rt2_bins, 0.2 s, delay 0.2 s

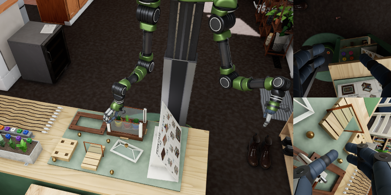R 526 -382 1029, 58 -40 -70, 57 -42 71, 12, tips 0 -15 146, 12 14 146, -12 15 147. L 435 559 1174, 0 0 -100, 97 -24 0, 59, tips 0 39 145, 12 -38 147, -12 -38 147. Base. Camera 1560 82 2301, -71 -15 -69, -21 98 1

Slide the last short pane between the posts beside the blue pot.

0 135 126 126 135 121 100 229 128 128 128 128 128 128 128 128 128 128 128 128 128 128 128 134 128 128 128 128 128 128 128 128 128 128 128 128
